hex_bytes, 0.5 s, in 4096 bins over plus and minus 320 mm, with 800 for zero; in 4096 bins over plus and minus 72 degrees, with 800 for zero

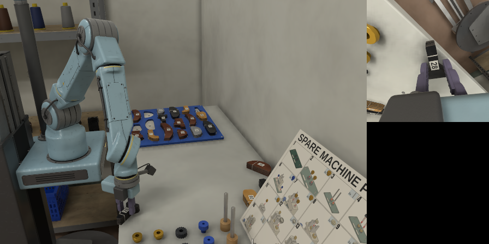R -168 560 743, 0 100 0, -90 0 43, 28. Base. Camera 1367, -1 37 93, 100 3 0

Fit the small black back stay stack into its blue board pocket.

7FE80080A800800800DCC800800800
